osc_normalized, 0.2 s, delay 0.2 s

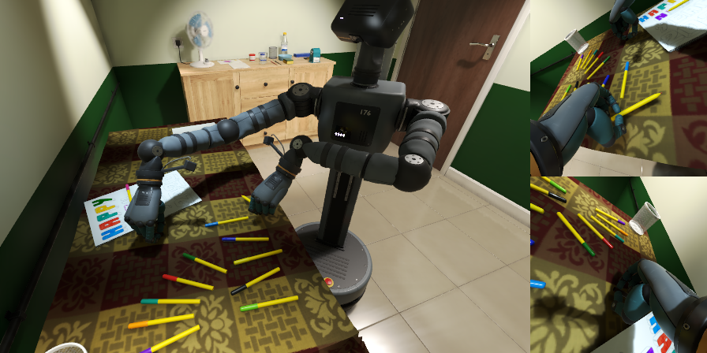R 587 -384 760, 3 2 -100, 92 38 4, 0, tips 17 36 106, 19 55 109, 7 45 63, -10 43 56, -22 42 51. L 388 -181 762, -2 -14 -99, -94 33 -3, 0, tips 18 -36 106, 19 -53 108, 6 -45 62, -10 -43 56, -22 -41 51. Camera 864 51 1266, -74 -34 -58, -42 91 1

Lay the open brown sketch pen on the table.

[0.001, 0.001, -0.033, 0.000, 0.000, 0.000, 0.99, 0.000, 0.000, 0.000, 0.000, 0.000, 0.000, 0.000, 0.000, 0.000, 0.000, 0.000, 0.000, 0.000, 0.000, 0.000, 0.004, 0.002, -0.032, 0.000, 0.000, 0.000, 0.99, 0.000, 0.000, 0.000, 0.000, 0.000, 0.000, 0.000, 0.000, 0.000, 0.000, 0.000, 0.000, 0.000, 0.000, 0.000]
